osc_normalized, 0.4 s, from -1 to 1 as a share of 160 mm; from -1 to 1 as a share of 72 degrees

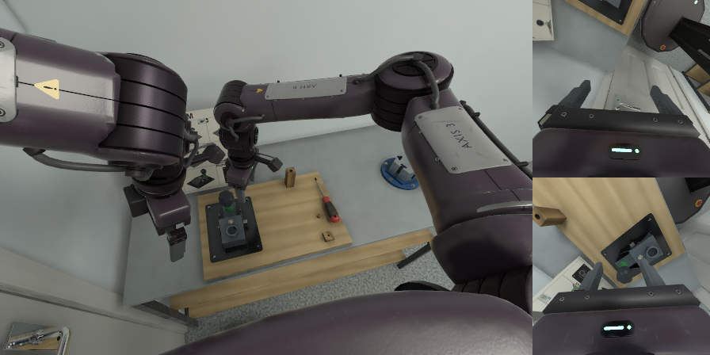R 510 -78 202, 0 0 -100, -82 57 0, 68. L 353 100 373, -2 28 -96, -95 -30 -6, 110. Base. Head -17 52. Camera 127 -23 751, 58 -17 -79, -29 -96 0

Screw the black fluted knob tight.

[-0.042, -0.057, 0.022, 0.002, -0.003, 0.026, -0.23, 0.004, 0.003, -0.001, 0.000, 0.000, 0.000, -1.00, 0.000, 0.000, 0.000, 0.000, 0.000]
